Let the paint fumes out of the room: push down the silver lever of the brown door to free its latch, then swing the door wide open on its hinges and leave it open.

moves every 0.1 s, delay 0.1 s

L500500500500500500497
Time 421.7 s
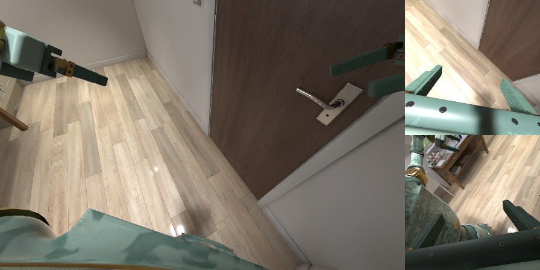C553 R557533306413549508526530592110e619561256 L432546330521575562591509459110e363526257

R502499493500501499500 L508501501499500498500
R506497483499502499500 L520502503497499495492
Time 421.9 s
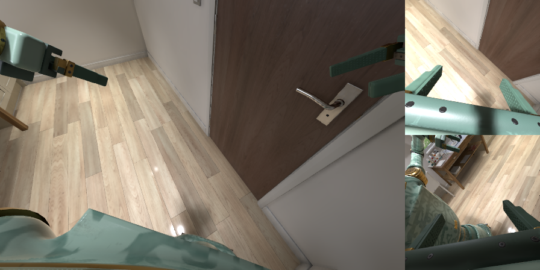C553 R557533306413549509526530592110e619561256 L432546330521576562591509459107e363526257

R512496472499503498500 L534504506494498491500
R515495463498504497500 L545506508492498489495
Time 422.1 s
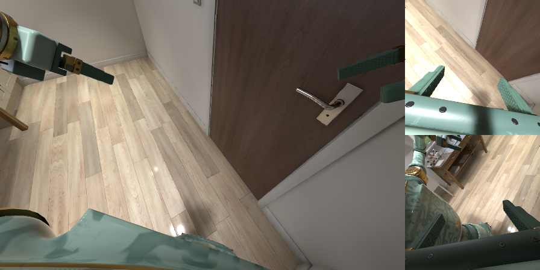C553 R558532302414550510528530591110e621561254 L436546331523576561591505459101e364528263

R515495460498505496500 L552508509492498488500e533540575
R514495462498504496500 L554507508492498488495
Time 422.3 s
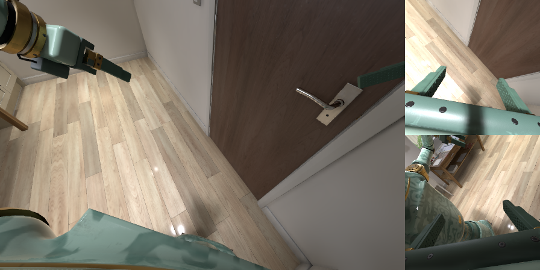C553 R562531292416552513533531589110e624561248 L448548333530578555592492461096e368536279

R512496467498503496500e510496477 L554506506492497488500
R509497475499502497500e506497484 L554506505493497488496
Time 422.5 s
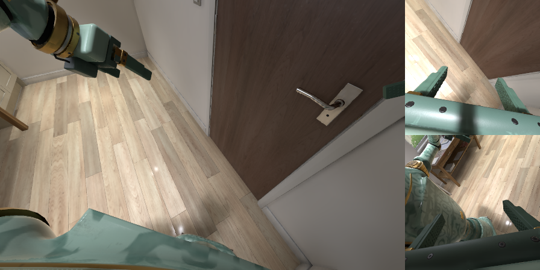C553 R565531285418555515536531588110e627560241 L460550335536578551591482464091e376543293

R505498485499501498500 L554507506493497489500
L553507505493497489495
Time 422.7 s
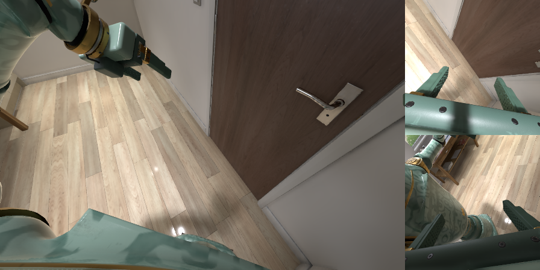C553 R566530281419557516538531587110e629560237 L468551336540578549591474466087e385546303

L553506505494497489500
L552506505494497489495
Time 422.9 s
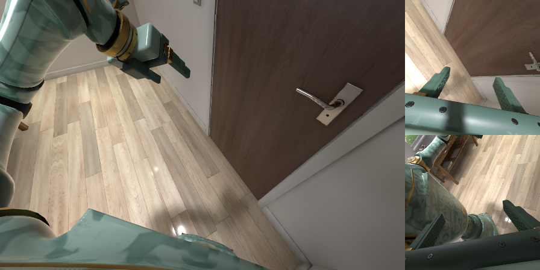C553 R567530280420557516539531587110e629559236 L483553338546577545589463471082e394548310

R500500499500500500500 L552506504494497489500
L553507504494497489495e543518515
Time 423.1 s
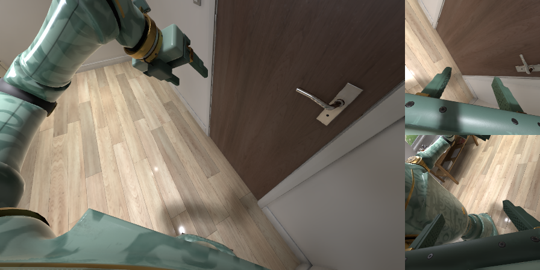C553 R567530280420558515539531587110e629559236 L494554339551575542586455475077e403551315

L553507504494497489500e544519512
L552507504494497490495e544519508
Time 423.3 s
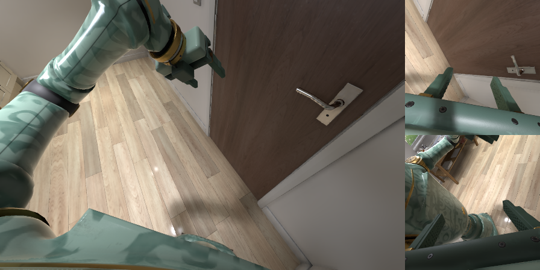C553 R567530279420558515539531587110e629559236 L506556340556573540583448479072e413554319

L551507504494496490500
L552508504493496489495
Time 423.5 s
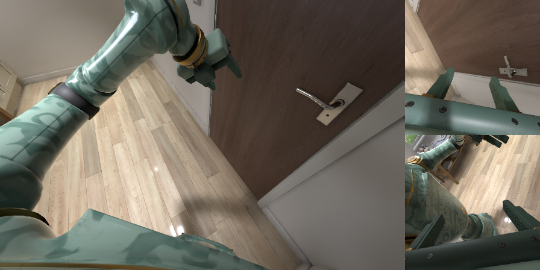C553 R567530279420558515539531587110e629559236 L515557340559571538580443483067e423558321

L552508504493496489500
L551508504493495489494
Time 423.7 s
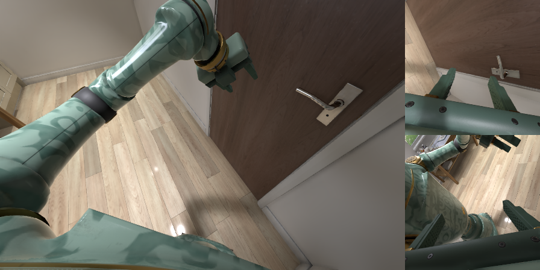C553 R567530280420558515539531587110e629559236 L529559341564568536575435490062e432562322

L552508504493495489500
L551509505492495489500e541516490
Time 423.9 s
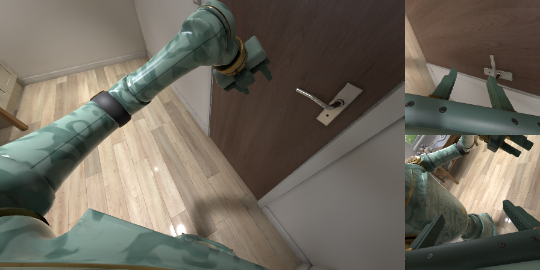C553 R567530279420558515539531587110e629559236 L541561342568565534570429497056e441564321

L550510506491495488500e539516488
L550510506491494488500e537513486
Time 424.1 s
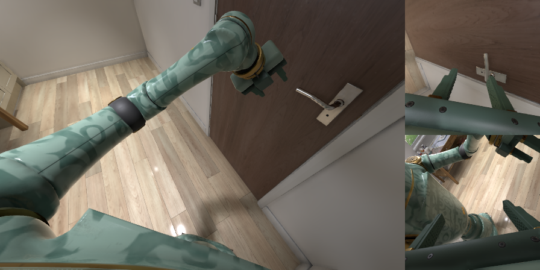C553 R567530280420558515539531587110e629559236 L552563343571562532565424504056e450567319

L544511506490494488500
L536510506490494489500
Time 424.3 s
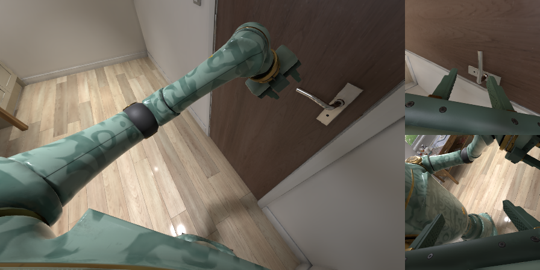C553 R567530279420558515539531587110e629559236 L561565344574559531559420510056e459570316

L525509505492495491500
L515506505494496492500
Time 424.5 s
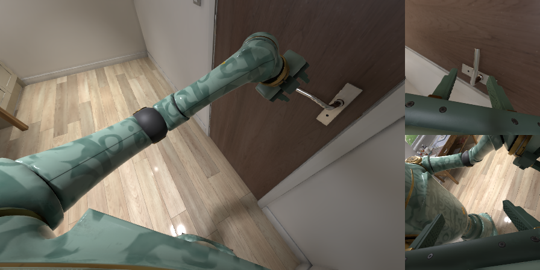C553 R567530280420558515539531587110e629559236 L571567345578555529551417521056e465571314

L507503504
L502501502499499498500
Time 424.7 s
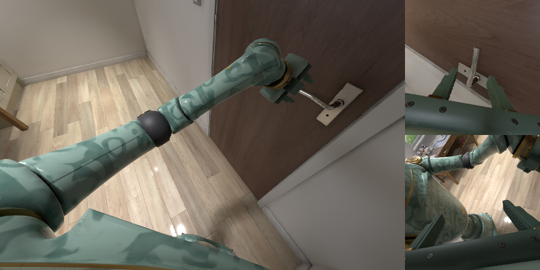C553 R567530280420558515539531587110e629559236 L573568346580553529547415525056e467572312

hold
hold
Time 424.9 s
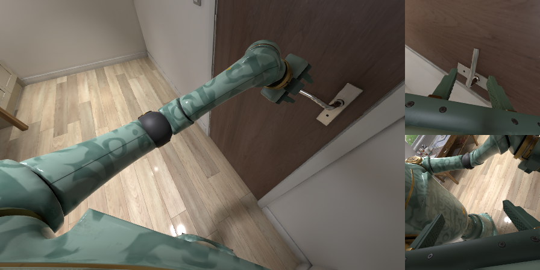C553 R567530280420557515539531587110e629559236 L574569346580552529546415526056e468573312

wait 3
R499499499 L499499500
hold
hold
L501500500500500500497
